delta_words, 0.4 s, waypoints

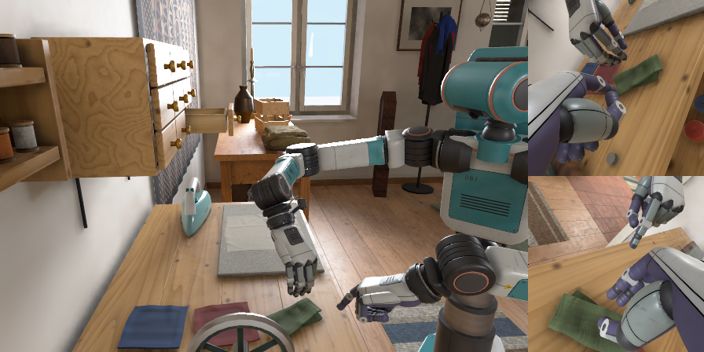R 82 483 691, 0 100 -1, 52 -1 -85, 22, tips 15 29 122, 21 66 123, 4 66 122, -13 67 120, -28 68 108. L 199 480 555, -16 99 1, 85 14 -51, 0, tips 33 -78 94, 29 -110 116, 5 -29 74, -8 -26 69, -19 -28 64. Camera 570, 0 31 95, 100 0 0

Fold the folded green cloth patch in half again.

R right 4 down 61 near 25 tipnear 2 ccw 14 tipleft 6 close 1t500500500i500500500m500500500r500500500l500501500 L right 0t500500500i500501500m500500500r500500501l501499500
